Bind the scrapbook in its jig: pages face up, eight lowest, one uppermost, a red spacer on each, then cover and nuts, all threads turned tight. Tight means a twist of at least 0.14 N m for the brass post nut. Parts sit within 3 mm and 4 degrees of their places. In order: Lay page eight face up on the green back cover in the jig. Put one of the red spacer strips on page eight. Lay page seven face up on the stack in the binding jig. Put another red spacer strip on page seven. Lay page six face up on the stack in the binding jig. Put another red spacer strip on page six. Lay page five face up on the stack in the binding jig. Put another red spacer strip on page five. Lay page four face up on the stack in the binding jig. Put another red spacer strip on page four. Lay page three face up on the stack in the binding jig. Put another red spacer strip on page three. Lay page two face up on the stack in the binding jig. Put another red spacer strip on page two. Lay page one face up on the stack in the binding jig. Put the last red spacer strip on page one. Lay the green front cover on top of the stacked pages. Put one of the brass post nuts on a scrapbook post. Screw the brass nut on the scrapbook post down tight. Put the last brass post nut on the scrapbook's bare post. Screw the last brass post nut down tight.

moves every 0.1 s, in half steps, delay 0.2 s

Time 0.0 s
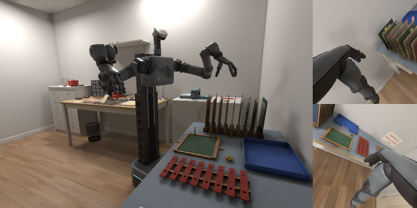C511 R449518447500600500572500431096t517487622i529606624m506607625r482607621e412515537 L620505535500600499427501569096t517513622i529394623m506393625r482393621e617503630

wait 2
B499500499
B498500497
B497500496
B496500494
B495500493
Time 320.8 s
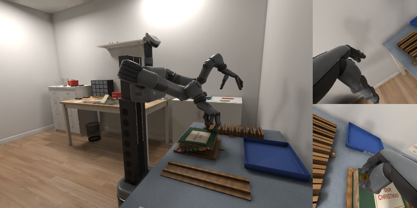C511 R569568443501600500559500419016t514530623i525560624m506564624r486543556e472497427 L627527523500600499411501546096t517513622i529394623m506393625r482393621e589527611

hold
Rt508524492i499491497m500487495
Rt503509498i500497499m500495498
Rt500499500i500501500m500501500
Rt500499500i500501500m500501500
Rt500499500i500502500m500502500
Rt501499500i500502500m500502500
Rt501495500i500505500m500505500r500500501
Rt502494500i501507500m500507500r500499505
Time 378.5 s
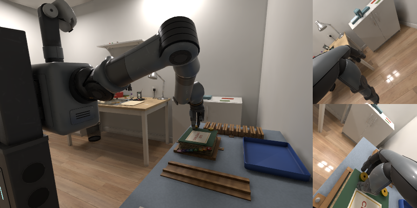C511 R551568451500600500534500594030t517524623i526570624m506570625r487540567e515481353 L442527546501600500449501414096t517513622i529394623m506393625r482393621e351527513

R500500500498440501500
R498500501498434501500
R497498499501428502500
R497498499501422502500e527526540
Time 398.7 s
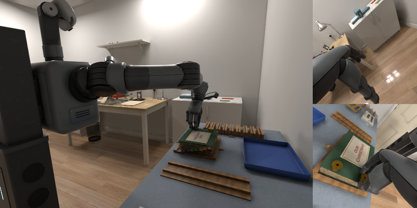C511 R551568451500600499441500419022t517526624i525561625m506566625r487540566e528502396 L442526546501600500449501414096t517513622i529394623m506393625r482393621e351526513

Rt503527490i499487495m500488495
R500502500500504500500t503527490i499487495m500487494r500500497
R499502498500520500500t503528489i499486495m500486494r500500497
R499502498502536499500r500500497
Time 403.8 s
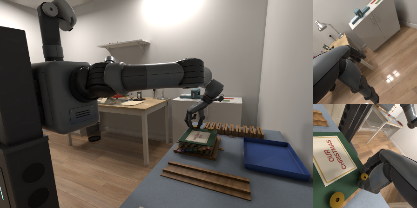C511 R551568451500600499400500499017t517530623i525562624m506564624r487540565e529500385 L442527546501600500449501414096t517513622i529394623m506393625r482393621e351526513

Rr500500497
Rt503523493i499490497m500489496
Rt503526491i499489496m500487495r500500497
R498502501501502502500t504528489i499487495m500486494
R497502499501508502500t504530488i499486495m500485494r500501497
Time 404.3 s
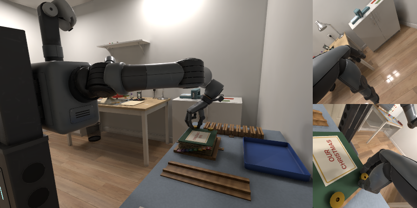C511 R551568451500600499400500499017t516530623i525562624m506564624r487540561e529500385 L442527546501600500449501414096t517513622i529394623m506393625r482393621e351526513

R497502499500514500500i499487495
R498502501500518500500r500501498
R498500501500520500500
R498500501500520500500
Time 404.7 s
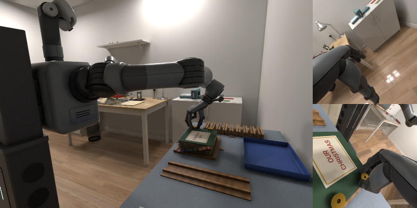C511 R550568451500600500400500506016t515530623i525561624m506564624r487541558e528500383 L442527546501600500449501414096t517513622i529394623m506393625r482393621e351526513

R498502501500520500500m500485493r500501499
R498502501500520500500
R498502501501518502500
R499502503501514502500
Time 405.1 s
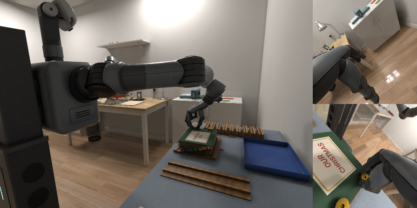C511 R550568451501600500402501520016t514530623i525561624m506564625r486542557e528499380 L442526545501600500449501414096t517513622i529394623m506393625r482393621e351526513

R499502503500510500500t508530488m500484493
R500502504500508500500
R501502502500506500500t504527489i499491497
R502502504500506500500
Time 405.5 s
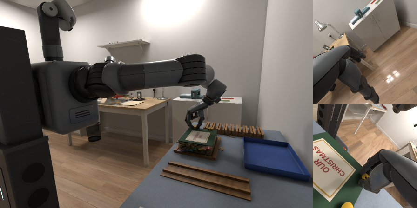C511 R550568451500600500404500528013t517532623i525559623m506564625r486543556e528498378 L442526545501600500449501414096t517513622i529394623m506393625r482393621e351526513

R502500504500508500500
R502502504500512500500
R501502502500516500500
R501502502500514500500t501526489m500483492
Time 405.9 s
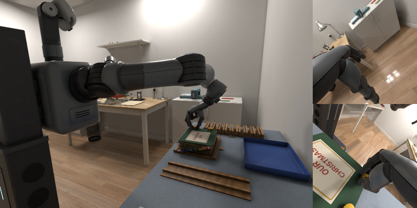C511 R550569451500600500406500534013t519533623i525558623m506564625r486543556e528498377 L442526545501600500449501414096t517513622i529394623m506393625r482393621e351526513

R502502504500510500500
R502500504500508500500
R502502504500508500500
R502502504502506499500
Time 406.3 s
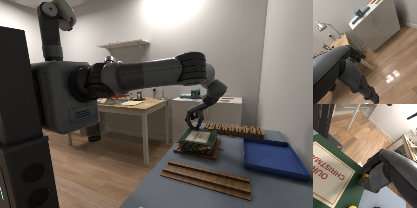C511 R550569451500600500409500542012t518533623i524557623m506565624r486543556e527497375 L442526545501600500449501414096t517513622i529394623m506393625r482393621e351526513

R502502504502506499500
hold
hold
hold
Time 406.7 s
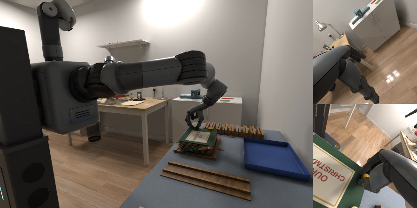C511 R550569451500600500411500545012t517533623i524557623m506565625r486543556e527496374 L442526545501600500449501414096t517513622i529394623m506393625r482393621e351526513

R501500502500500500500t501514496i500497499m500490497
Rt500501500i500499500m500499500
Rt500499500i500501500m500501500
R501502502t500499500i500502500m500502500
Rt500499500i500503500m500502500
Rt500498500i500503500m500503500
Rt500493500i501508501m500505500r500499504
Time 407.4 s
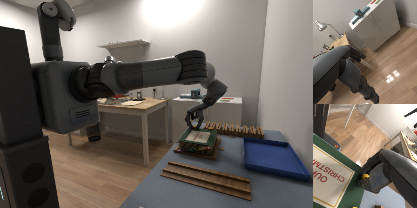C511 R550568451500600500411500545017t517530623i525560623m506567625r486543556e527496374 L442526546501600500449501414096t517513622i529394623m506393625r482393621e351526513

Rt500492500i501510501r500499505
Rt500492500i501507501r500500506
Rt500493501m500502500r500499506
R502500499m500502500
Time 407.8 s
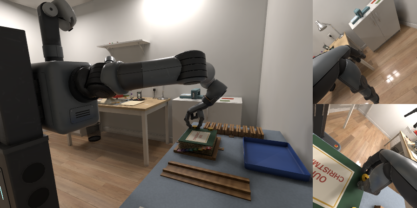C511 R550568451500600500411500545030t517524623i526569624m506571625r487542561e527496374 L442527546501600500449501414096t517513622i529394623m506393625r482393621e351526513

R503498501r500499504
R503498501500502500500m500499500
R501498502t500501500m500497500
R500498500t500503500
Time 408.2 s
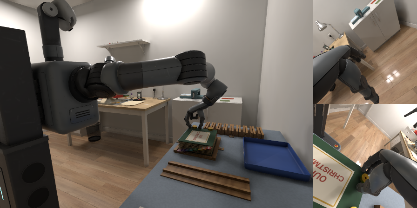C511 R550568451500600500411500546036t517519624i526570625m506573625r487541566e527496374 L442527546501600500449501414096t517513622i529394623m506393625r482393621e351526513

Rt500504500
hold
R501500502
R500502504
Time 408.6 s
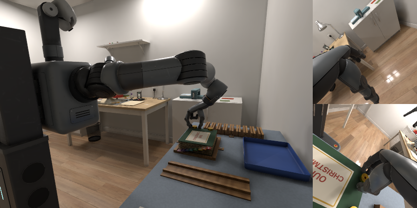C511 R550568451500600500411500546031t517523624i526570625m506570625r487541567e527496374 L442527546501600500449501414096t517513622i529394623m506393625r482393621e351526513

hold
R498502501
Rt500506500i500496500m500495500
R500502500
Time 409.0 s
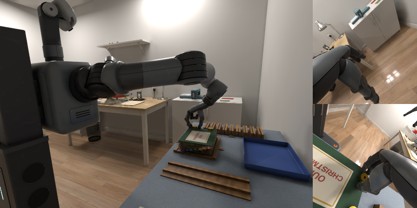C511 R550568452500600500411500546030t517523624i526570625m506570625r487541567e527496374 L442527546501600500449501414096t517513622i529394623m506393625r482393621e351526513

Ri500495500m500495500
Rt500506499i500495500m500495500
Rt500506500i500495500m500499500
Rt500501499i500495500
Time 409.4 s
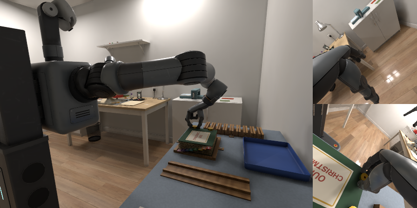C511 R550568452500600500411500546020t517528624i525564625m506565625r487541567e527496374 L442527546501600500449501414096t517513622i529394623m506393625r482393621e351526513

Rt500502499i500499500m500498499
Rt501513496i500495498m500492497r500500498
Rt502525492i499490496m500487495r500500497
Rt504532487i499486494m500484493
R500502500500504500500r500500497
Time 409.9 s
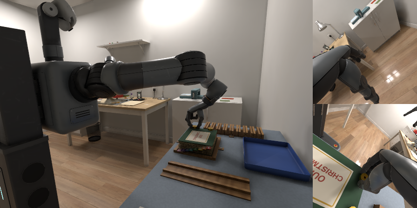C511 R550568452500600500411500546018t517529624i525562625m506564625r487541566e527496374 L442527546501600500449501414096t517513622i529394623m506393625r482393621e351526513

R498502501500512500500r500500497
R498502501500516500500
R498500501500518500500r500500497
R499500503500520500500
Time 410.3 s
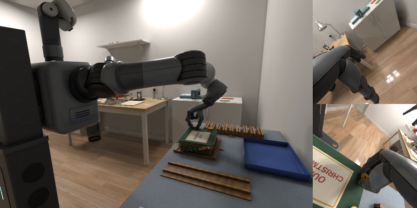C511 R550568452500600500414500551015t516531623i525561624m506564625r487541562e527496373 L442527546501600500449501414096t517513622i529394623m506393625r482393621e351526513

R501502502500520500500
R501502502501518502500i499488496m500483493r500501497
R501502502501512502500
R501502502500508500500
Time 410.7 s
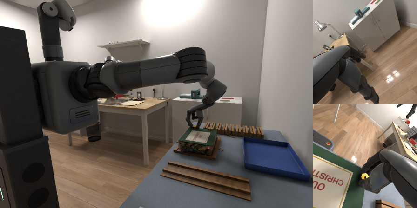C511 R550568452500600500421500562015t515531623i525560624m506564625r487541559e526494370 L442526545501600500449501414096t517513622i529394623m506393625r482393621e351526513

R501502502500508500500
R501502502500508500500t507530488r500501499
R501502502500508500500
R502502504500508500500
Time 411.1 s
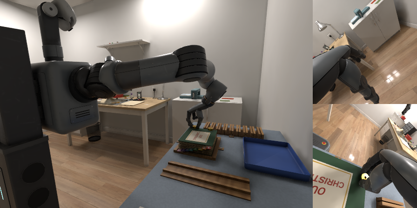C511 R550568451500600500425500566015t514531623i525560624m506565625r487542557e525493369 L442526545501600500449501414096t517513622i529394623m506393625r482393621e351526513

R502502504500506500500
R501500502500506500500
R501502502500508500500t508530487
R502502504500508500500
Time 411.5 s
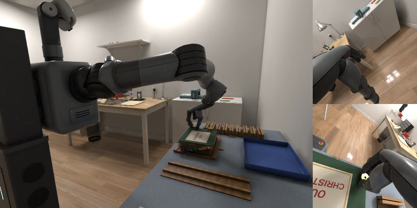C511 R550568452500600500428500569015t514531623i525560624m506565625r486543556e525493368 L442526545501600500449501414096t517513622i529394623m506393625r482393621e351526513

R501502502500508500500
R501502502500508500500
R502500504500508500500
R502502504500508500500
